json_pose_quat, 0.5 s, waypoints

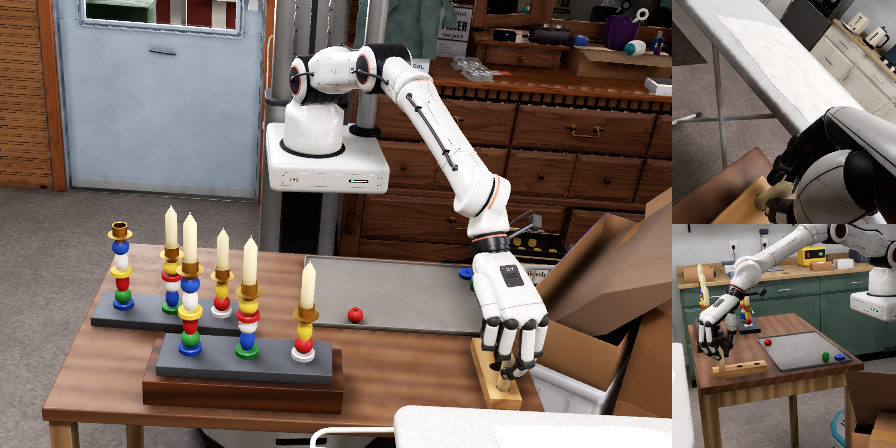R 891 269 82, 2 0 -100, 97 25 2, 12, tips 21 48 177, 34 81 178, 9 82 178, -14 57 91, -30 56 83. Camera 1935 -219 874, -88 14 -45, 12 99 8
{"arm": {"position": [0.891, 0.269, 0.082], "rotation": [0.011, 0.613, 0.790, 0.006], "gripper": 0.012, "thumb": [0.021, 0.048, 0.177], "index": [0.034, 0.081, 0.178], "middle": [0.009, 0.082, 0.178], "ring": [-0.014, 0.057, 0.091], "little": [-0.030, 0.056, 0.083]}}

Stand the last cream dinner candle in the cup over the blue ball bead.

{"arm": {"position": [0.885, 0.251, 0.138], "rotation": [0.007, 0.610, 0.793, 0.004], "gripper": 0.000, "thumb": [0.022, 0.060, 0.173], "index": [0.033, 0.075, 0.176], "middle": [0.009, 0.076, 0.175], "ring": [-0.014, 0.058, 0.084], "little": [-0.030, 0.057, 0.076]}}
